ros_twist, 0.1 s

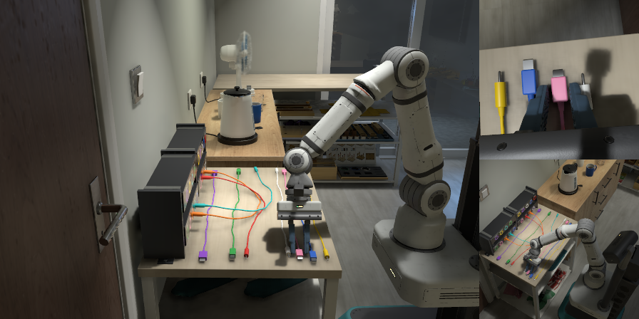R 469 219 16, 2 49 -87, 100 -6 -1, 23. Base. Camera 637 1154 624, -2 -93 -36, -100 2 -1

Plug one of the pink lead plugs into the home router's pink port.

twist: {linear: {x: 0.000, y: 0.000, z: 0.000}, angular: {x: 0.00, y: 0.00, z: 0.00}}
gripper: {position: 0.023}
cmd_vel: {linear: {x: 0.000, y: 0.000}, angular: {z: 0.00}}
